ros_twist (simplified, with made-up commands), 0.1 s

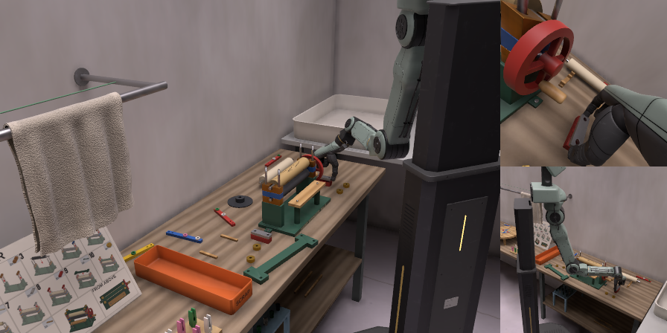R 617 13 43, 0 0 -100, 76 64 0, 44, tips 20 13 149, 19 99 150, 8 54 75, -14 52 68. Base. Camera -1041 852 866, 88 -27 -39, -31 -95 -3

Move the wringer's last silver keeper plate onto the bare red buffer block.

twist: {linear: {x: 0.002, y: -0.003, z: -0.012}, angular: {x: 0.00, y: 0.00, z: 0.00}}
gripper: {position: 0.029}
thumb: {thumb_x: 0.000, thumb_y: 0.000, thumb_z: 0.000}
index: {index_x: 0.000, index_y: 0.000, index_z: 0.000}
middle: {middle_x: 0.000, middle_y: 0.000, middle_z: 0.000}
ring: {ring_x: 0.000, ring_y: 0.000, ring_z: 0.000}
cmd_vel: {linear: {x: 0.000, y: 0.000}, angular: {z: 0.00}}
